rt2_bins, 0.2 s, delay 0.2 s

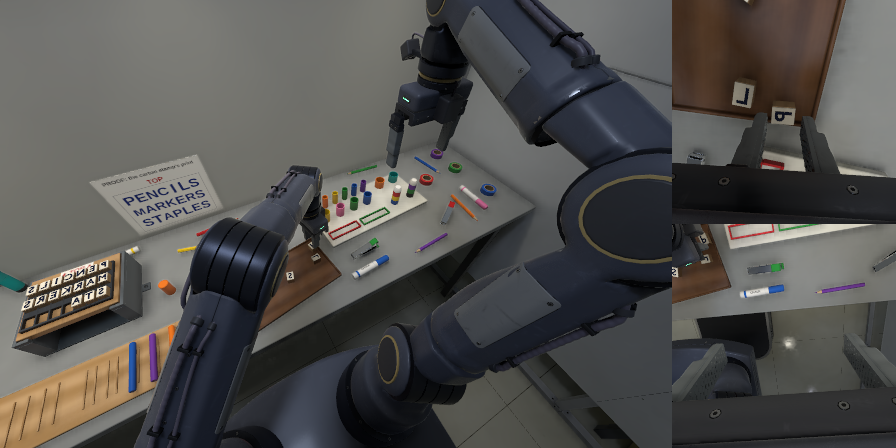R 336 -365 377, 0 0 -100, 0 -100 0, 110. L 472 -178 52, 0 0 -100, 97 23 0, 31. Base. Camera 41 -38 648, 58 -30 -76, -46 -89 0

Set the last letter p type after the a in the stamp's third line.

0 128 128 128 128 128 128 0 127 128 121 128 128 128 184 128 128 128
